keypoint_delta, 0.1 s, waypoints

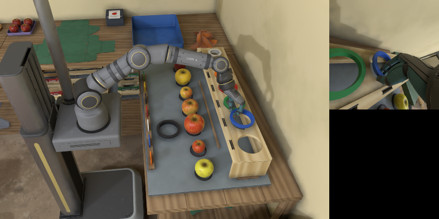R 290 875 877, -5 100 -4, 72 1 -70, 6, tips 13 28 104, 18 46 106, 4 47 106. Base. Camera 1028, 0 70 71, 100 0 0

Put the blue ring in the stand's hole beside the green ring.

R500508500505500496495500504t501512496i500492497m500496498 B500500500
